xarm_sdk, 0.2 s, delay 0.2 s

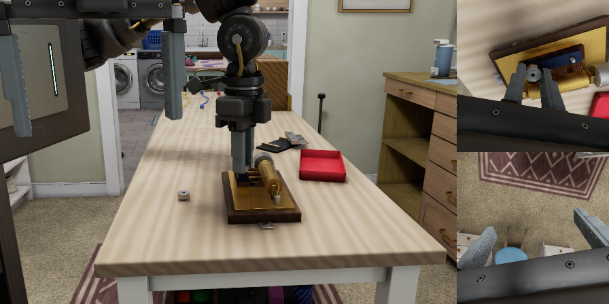R 501 -291 240, 0 0 -100, 71 71 0, 110. L 520 66 80, 0 0 -100, 15 99 0, 22. Camera 700 -572 307, -29 91 -30, 95 31 0
right.set_servo_cartesian([500.6, -291.2, 239.9, 179.9, -0.1, 135.1])
right.set_gripper_position(850)
left.set_servo_cartesian([519.5, 65.7, 80.3, -180.0, 0.1, 171.2])
left.set_gripper_position(166)

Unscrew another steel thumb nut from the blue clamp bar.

right.set_servo_cartesian([500.4, -291.0, 239.8, 179.9, -0.1, 135.1])
left.set_servo_cartesian([519.2, 66.1, 80.4, -180.0, 0.1, 171.1])
left.set_gripper_position(282)
